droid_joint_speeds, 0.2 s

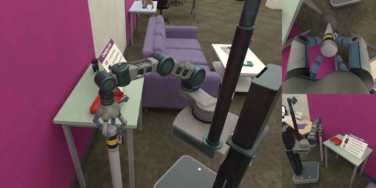R joints 20 -99 53 44 1 83 -47, 320 451 157, 0 0 -100, -57 82 0, 69, tips 0 -44 157, 44 0 157, 0 44 157, -44 0 157. Torso joints 579. Base. Camera -269 854 833, 57 -59 -56, -72 -69 0

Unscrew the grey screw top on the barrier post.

[0.00, -0.01, -0.03, 0.05, 0.05, -0.02, 2.19, 0.57, 0.000, 0.000, 0.000, 0.000, 0.000, 0.000, 0.000, 0.000, 0.000, 0.000, 0.000, 0.000, -0.002, 0.000, 0.000, 0.00]
